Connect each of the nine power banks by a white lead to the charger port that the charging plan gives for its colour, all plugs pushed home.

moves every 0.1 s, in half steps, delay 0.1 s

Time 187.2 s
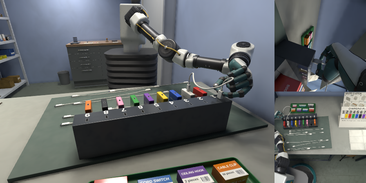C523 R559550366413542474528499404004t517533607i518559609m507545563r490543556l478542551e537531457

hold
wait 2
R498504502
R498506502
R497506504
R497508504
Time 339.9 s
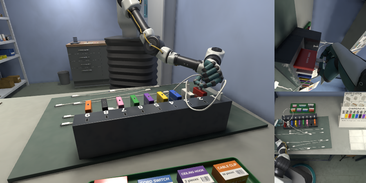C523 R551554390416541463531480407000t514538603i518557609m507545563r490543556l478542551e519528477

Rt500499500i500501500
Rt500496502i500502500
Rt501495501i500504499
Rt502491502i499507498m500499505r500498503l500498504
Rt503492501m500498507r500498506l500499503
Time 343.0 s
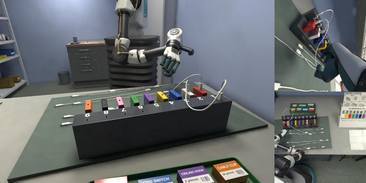C523 R527556425453586479512483402011t517529607i518566608m507544574r490540566l479539560e474541484

hold
hold
hold
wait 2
R504498501
hold
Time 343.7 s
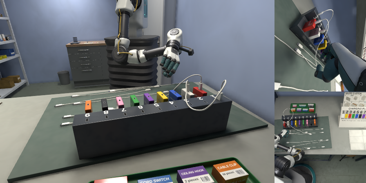C523 R527556425453586479512483402011t517529607i518566608m507544574r490540566l479539560e475541484

hold
hold
B499500499
B495496490
B486491474
B476486458
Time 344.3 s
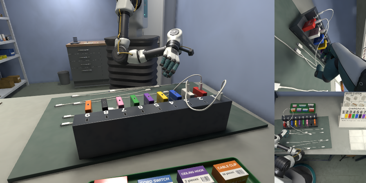C523 R523556424452585480510483402011t517529607i518566608m507544574r490540566l479539560e469541484

B470483447
B469481444
B471483448
B478487461
B488493478
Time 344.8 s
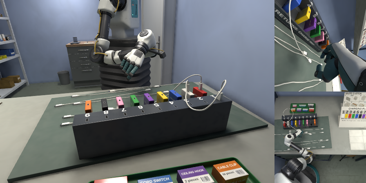C523 R477556418450586490491483402011t517529607i518566608m507544574r490540566l479539560e438541488

hold
hold
hold
hold
hold
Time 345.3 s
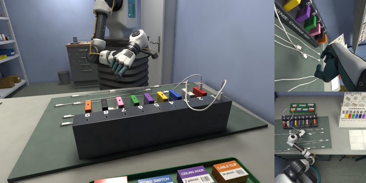C523 R474556418449585491489483402011t517529607i518566608m507544574r490540566l479539560e436541488

hold
hold
hold
hold
hold
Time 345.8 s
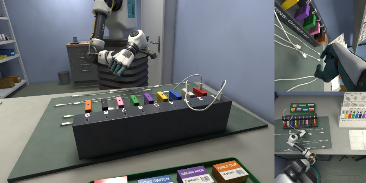C523 R473556418449586491489483402011t517529607i518566608m507544574r490540566l479539560e436541488

hold
R495508485501496496500
R488522465502490490500
R479536447507488483500
R476544443511486476500
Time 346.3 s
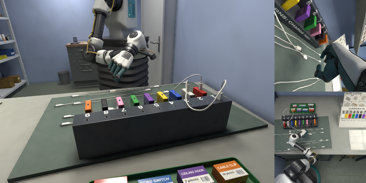C523 R472559413453588490493484402011t517529607i518566608m507544574r490540566l479539560e427536482

R477540449515490474500
R482534464517494475500
R488524477516498481500
R492516488513500486500
hold
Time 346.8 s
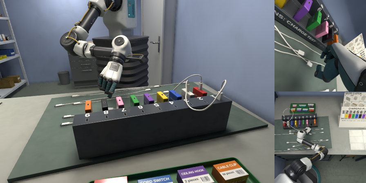C523 R467569403472596499497498400011t517529607i518566608m507544574r490540566l479539560e411518469

R500498500503500496500
hold
hold
hold
R502502500499500506500
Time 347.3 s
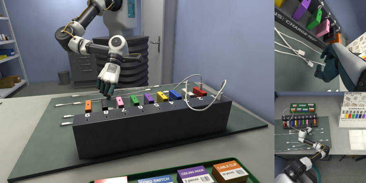C523 R467569403474597501496500400011t517529607i518566608m507544574r490540566l479539560e409515467

R504508501498498512500
R504516501498498520500
R504520501499496528500
R504524503500496533500
R506524503500496535500
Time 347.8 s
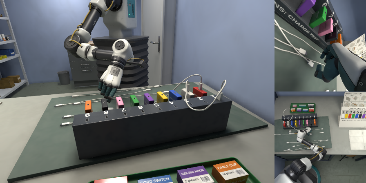C523 R466573403460592500498499400011t517529607i518566608m507544574r490540566l479539560e423530476

R504526503500496535500
R504528503500496535500
R504528503499496528500
R504526503498496520500
R502522502
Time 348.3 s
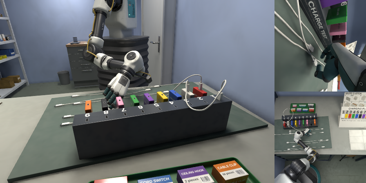C523 R466580403436577499502500400011t517529607i518566608m507544574r490540566l479539560e438539483

R500518502
R500510502500500500500
R502506502
R502502502
hold
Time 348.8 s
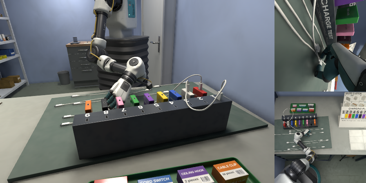C523 R466584403434575498503500400011t517529607i518566608m507544574r490540566l479539560e440540484

hold
R500496502t501503499i500498499
R500494502t501508497i501493497m500500498r500500498l500500498
Rt502512495i502489495m500500497r500500497
Rt502511496i502490496m500500497r500500497l501500497
Rt501507497i501494498m500500497r500500497
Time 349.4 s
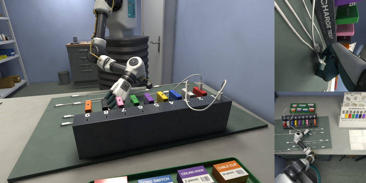C523 R466583403434576498503500400004t517533605i518562606m507544572r490540564l479539558e439540484

Rt500502499i500498500m500500497r500500497l501501497
Rt500499500i500500501m500500497r500500497
Rt500501500i500499501m500500497r500500497l500500498
Rt500502500i500498500m500500497r500501498l500500498
hold
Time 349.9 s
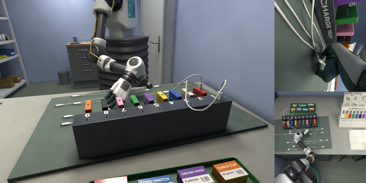C523 R466583403434576498503500400004t518533606i518561607m507544567r490540560l479540554e440540484

Rt500503499m500501498l500501499
Ri500498500r499501499
hold
hold
Rm500500501r500501500
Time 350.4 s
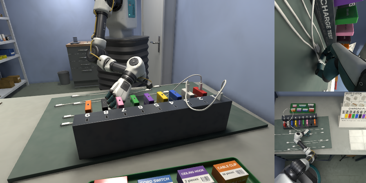C523 R466583403435576498503500400004t517534606i518561607m507545565r490541558l479541553e440540484

Rt500500499i500501500m500499504r500500502l501499502
Rt500497501i500502501m500499508r500499506l501498503
Rt500496501i499503501m500499508r500499506l501499506
Rt500496501
Rt500498500i499503501r500500502l500500503
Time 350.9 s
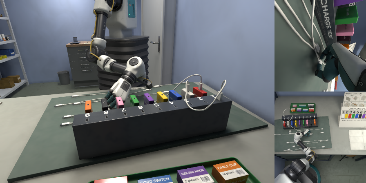C523 R466583403434576498503500400008t517530607i518564608m507543573r490541564l479539558e439540484

Ri500501500r500500502
hold
Rr500500501
hold
hold
hold
R502496500
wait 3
Rt500505500i500495500
hold
Ri501495500
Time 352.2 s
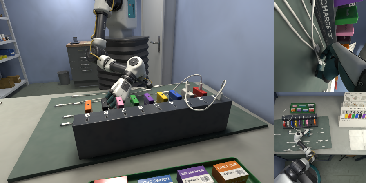C523 R466583403434576498503500400006t517531607i518563608m507543574r490540566l479539559e440540484

Rt500498500i501494500
Rt500499499i500498499
Rt501503498i501495497m500500498r500500498l500500499
Rt501508496i501492495m500500497r500500497l500500497
Rt501509497m500500497l501500497
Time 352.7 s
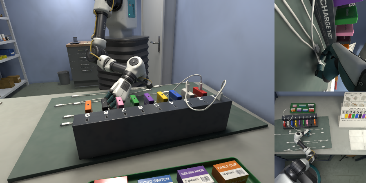C523 R466583403434576498503500400004t517532606i518559608m507543573r490540565l479539559e440540484

Rm500500497r500500497
Rm500500497r500500497l501501498
Rt501508496i502492496m500500497l501500498
Rm500500497r500500497l500500498
Rm500500497l500500498
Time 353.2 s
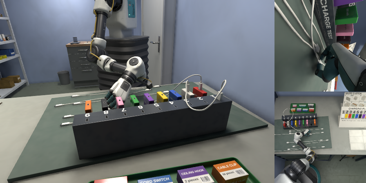C523 R466583403434576498503500400004t518533607i518559608m507543568r490540561l479540555e440540484

hold
R502498502i501491496m500500497r500501497l500501498
hold
R502494502
R502488502t501508496m500501498r500501499l500501499
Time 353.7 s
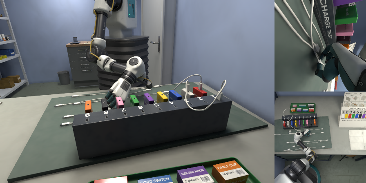C523 R466583403435576498503500400004t518533606i519559608m507543564r490541557l479540552e439540484

R502482502
R500480500
R500486500m500501500r499501499l500501499
hold
R502496502
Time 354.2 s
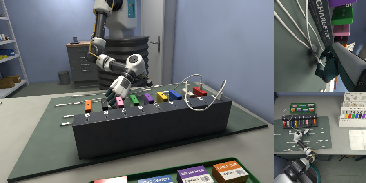C523 R466580403434576498503500400004t518533607i519559608m507545563r490542556l478542551e439539483

hold
hold
Rt501514493i502486492m500500501r500500501l501499501
Rt502522487i504479486
Rt503524484i503477483r500501500
Rt504525484
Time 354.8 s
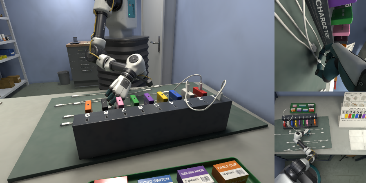C523 R466580403434576498503500400004t516533607i520559609m507545564r490542557l478541552e439539483

Rt504521487i502480486m500500499r500501499l500501499
Rt504517490i503484490m500500497r500501498l500501498
Rt503513492i502488493
Rm500500499
Rt502514491
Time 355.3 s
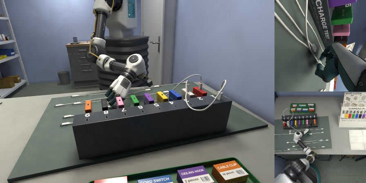C523 R466580403434576498503500400004t518533607i521558609m507545561r490544555l478542550e439539483

Rt502515491i500487492m500500501l500500501
R502506502r500500501
R502514502t502514492
R500516502t502513493i499488493
R500510500t502510495i499490494
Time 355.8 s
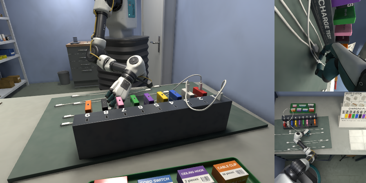C523 R466582403434575498502499400004t518533607i521558609m507545562r490543556l478542551e439540484

Rt501503498i500497498
Rt501499500i501501500
Rt501496501i502503500
Rt501494501i501505500
Ri501505501
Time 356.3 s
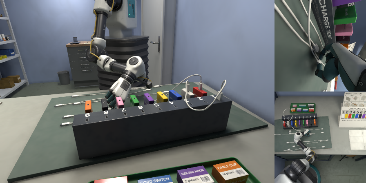C523 R466583403435576498502499400007t518530607i522558607m507545562r490543556l478542551e439540484

R504504503t500497499i500506502
Rt500501499i501507503
Ri501507504
Rt500502500i501508504
hold
Ri501509504
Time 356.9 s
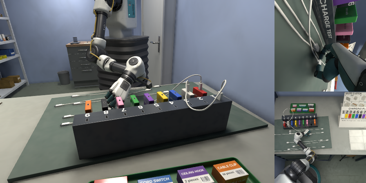C523 R466583403435576498502499400009t518529607i522561607m507545562r490543556l478542551e439540484

Ri501509505
Ri501510505
Ri501511505
R504506499i502511505
R504508499i502511506
Ri499514505m500499504r500498503l501498502
Ri497514505m500498507r500499504l500499502
Ri495514505m500498508r500499505l500499504
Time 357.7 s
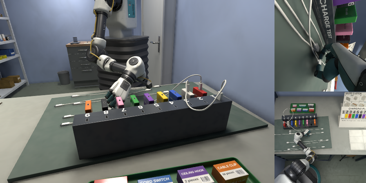C523 R466583403435576497503499400009t518529607i521561607m507544564r490542557l478541552e440540484

Rt500501499i495514504m500499507r500499503l500499503
Ri493513504m500500505r500497504l501498505
Rt499501500m500501504r500499505l501499504
Rr500499504l501499504
Ri495508503
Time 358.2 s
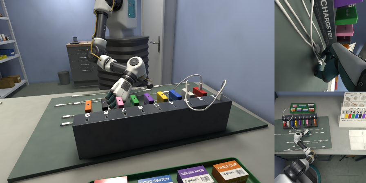C523 R467583403435576497503499400010t518530606i517567608m507543574r490540564l478539558e440540484

Ri496507503r500500501
Ri496506503
R496506499i496505503
hold
Ri496504503
hold
Ri497503503
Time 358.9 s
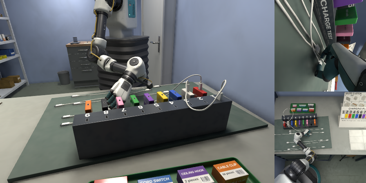C523 R467583403435576497503499400010t517530607i517566609m507544574r490540566l479539559e440540484

Ri497503502
hold
Ri497503502
hold
Ri497502502
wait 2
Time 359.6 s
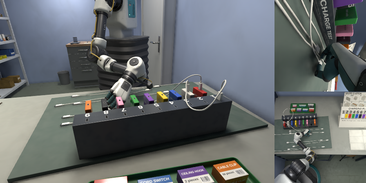C523 R467583403435576497503499400010t517530607i517566608m507544574r490540566l479539559e440540484

Rt500504499i500495500
Ri501494500
R497508504
Rt500502500i500500499
hold
Rt500497500i500498499
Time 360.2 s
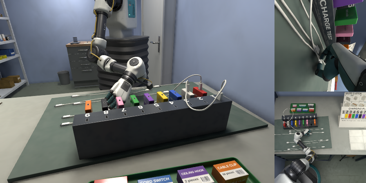C523 R467583402435576497503499400005t517534606i518564608m507544574r490540566l479539559e440540484

Rt501500499i501494499m500500498r500500499l500500499
Rt501503498i501491498m500500497r500500497l501500497
Rt501506497i502490497
R499506508t500503501i500501500m499500502r500500501l500500501
Rt500500501i500498500m499500502
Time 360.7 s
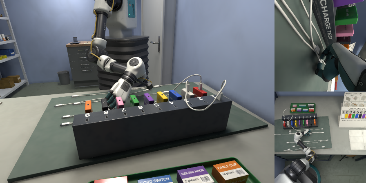C523 R466583402435576497503498400003t518535605i518563607m507544572r490540563l479539557e440540484

Rt500502499i501495498m500500499r500501500l500501500
Rt500505497i501492497m500500497r500500497l501500497
Rm500500497l501500497
Rm500500497r500500497l501500498
Rt501504498m500500497r500500497l500500498
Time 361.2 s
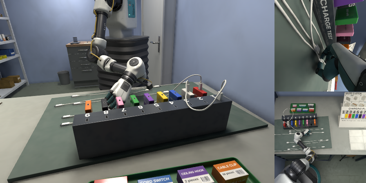C523 R466584402435576497502499400002t518536605i518564607m506544570r490540562l479539556e440540484

R499500508m500500497l500500498
R499496508m500500497r500500497l500500498
R499490506m500500497l500501498
R501484504m500500497r500501497l500501498
Ri501493498m500500497
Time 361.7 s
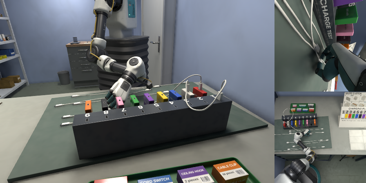C523 R466583403435576498502500400003t518535605i518563607m506544566r490540559l479540553e439540484

Rm500501498l500501499
R500496500i501493497m500501498r499501499l500501499
hold
hold
Rt500507497i501493497r500502499l500501499
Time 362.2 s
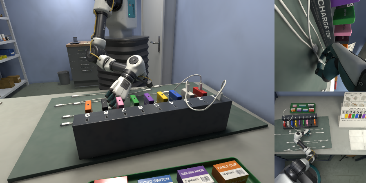C523 R466582403434576498503500400003t518535605i518562607m506545563r490541557l478541551e439539483

Rt501509496i502491496m500500501l500501500
Rt501516491i503484491r500501500l500500501
Rt503522486i505479486
Rl501500500
Rt503523485i501479485
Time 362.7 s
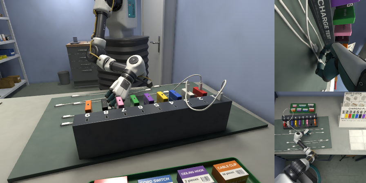C523 R466582403434576498503500400003t518535606i519562608m506545563r490543557l478542552e439539483

Rm500500499r500500499
Ri505479486
hold
hold
R500498502
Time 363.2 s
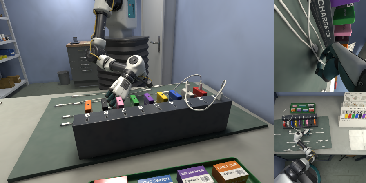C523 R466582403434576498503500400003t518535607i518561607m506545563r490543556l478542551e439539483

R499502504
R499504504
R500506502t502519488i503483491
Rt501507496i501494497
Rt500499500i499501500
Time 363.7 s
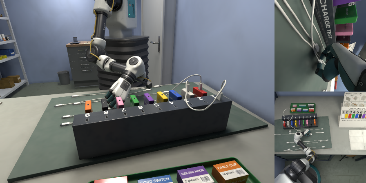C523 R466583403434575498502500400003t518535607i520561608m506545562r490543556l478542551e439540484

Rt500496500i499503499
Rt500494500i499505500
R502498502t500491502i499507500m500499505r500500503l500498502
Rt500494501i499504501m500499506r500499504l501497503
Rt500497499i499503500m500500506r500498507l501498505
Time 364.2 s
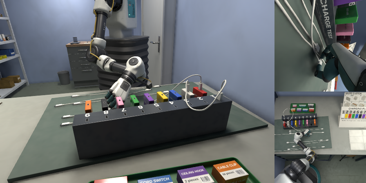C523 R466583403434576498503500400014t517527608i517568607m506544566r490542558l478540553e439540484

Ri500500501m500500506r500499504l500499503
Rm500500505r500501504l500500502
Ri500499500m500499505r500500502l500500502
Rr500500502
hold
Rr500499501l500500502
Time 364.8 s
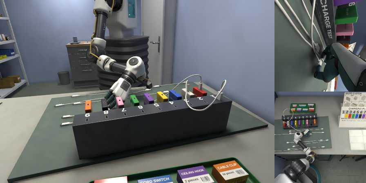C523 R466583403434576498503500400014t518526606i517567608m506543574r490541564l479539558e439540484

R498488500500500498500t500502500i501498499r500499502
R495474495499500496500t500507498i501493497m500500498r500499499l501500500
R486462487494500487500t500503499i501497499m500501500r500500501l501500501
R477462479492502476500t501508498i501493498m500500498r500500498l500500498
R476462477492500466500t500497502i499503502m500500501r500500501l500500501
R487460483496498458500m500500501
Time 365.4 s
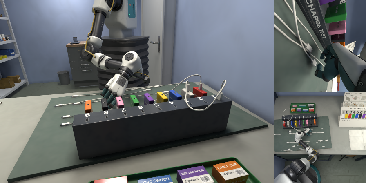C523 R463577400444583496502496400005t518533605i518561606m506543573r490540565l479539558e426533478

R500462498501498460500
R514468515506498467500
R520476524509498473500
R522482526510498479500
R517488519508498487500
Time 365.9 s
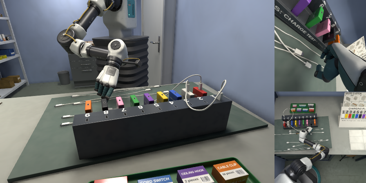C523 R465570401471596497503498400011t518528607i517566608m506544574r490540566l479539559e408513467

R508494510
hold
hold
R502506500499498496500
R500514500500496488500
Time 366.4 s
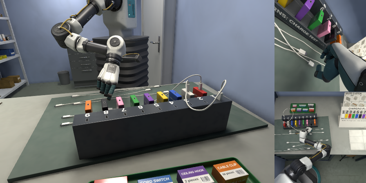C523 R467570403475597499504500400011t518528607i517566608m506544574r490540566l479539559e406510466

R498522500501494482500
R498526498502494478500
R498532498500494476500
R498536500501492474500
R500534500502494480500
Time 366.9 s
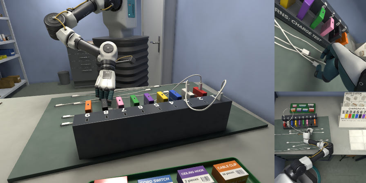C523 R466578402494600499509500400011t518528607i517566608m506544574r490540566l479539559e400499463

R500528500502496488500
R502520500501498494500
R502514502
R504510503
R502508502
